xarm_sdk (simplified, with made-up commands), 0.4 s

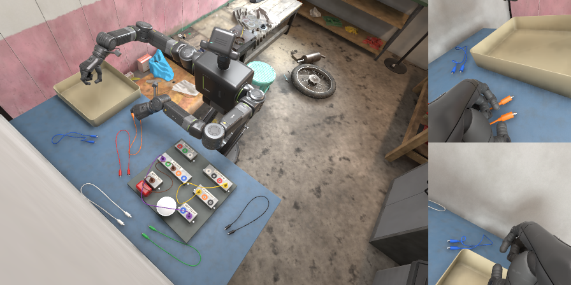R 535 -433 188, 37 21 -90, 92 0 38, 11, tips 18 29 106, 17 65 108, 6 43 74, -10 40 66, -22 39 60. L 425 -231 49, -24 -31 -92, -79 61 0, 11, tips 17 -29 106, 18 -65 108, 6 -43 74, -10 -40 66, -22 -39 60. Base. Camera 897 472 1103, -48 -23 -85, -62 78 13
right.set_servo_cartesian([534.9, -433.3, 188.3, 157.1, -11.1, 94.6])
right.set_gripper_position(94)
right.move_thumb(17.6, 28.7, 106.4)
right.move_index(17.4, 65.2, 107.9)
right.move_middle(6.1, 43.3, 74.0)
right.move_ring(-10.0, 39.8, 65.8)
right.move_little(-21.6, 38.7, 59.5)
left.set_servo_cartesian([424.8, -230.9, 48.7, 179.9, -22.9, -127.6])
left.set_gripper_position(94)
left.move_thumb(17.2, -28.8, 106.4)
left.move_index(17.6, -65.5, 107.5)
left.move_middle(6.2, -43.2, 74.4)
left.move_ring(-10.1, -40.4, 66.2)
left.move_little(-21.6, -39.1, 59.6)
base.move(0.0, 0.0, 0.0)

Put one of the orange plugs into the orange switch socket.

right.set_servo_cartesian([535.2, -433.3, 188.2, 157.1, -11.2, 94.6])
right.move_thumb(17.6, 28.9, 106.5)
right.move_index(17.4, 65.3, 107.7)
right.move_middle(5.8, 44.0, 73.5)
right.move_ring(-10.0, 39.7, 65.7)
right.move_little(-21.2, 39.2, 59.2)
left.set_servo_cartesian([427.3, -234.2, 44.3, 180.1, -23.1, -127.9])
left.move_thumb(17.1, -28.4, 106.2)
left.move_index(17.6, -65.5, 107.6)
left.move_middle(6.2, -43.3, 74.5)
left.move_ring(-10.2, -40.5, 66.5)
left.move_little(-21.3, -39.2, 60.4)
base.move(-0.1, -0.1, 0.0)
